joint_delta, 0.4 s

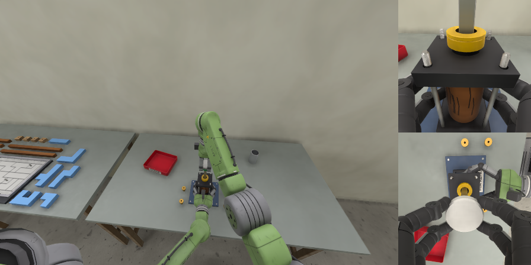R joints -24 20 63 32 117 152 -39, 559 19 276, 0 1 -100, -100 1 0, 32, tips 19 -24 145, 18 24 146, -18 23 145, -18 -23 145. L joints -38 -19 24 73 87 43 -11, 554 19 93, 97 -1 -25, -1 -100 0, 46, tips 19 31 146, 18 -31 146, -18 -31 146, -18 31 146. Torso joints 842. Base. Camera 120 9 848, 76 7 -64, 10 -100 0

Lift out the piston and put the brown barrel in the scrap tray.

R499541608360481522481485t500530485i500456475m500459477r500542476 L500519458527501500497485t500466486i500549474m500548475r500452476 B500500500
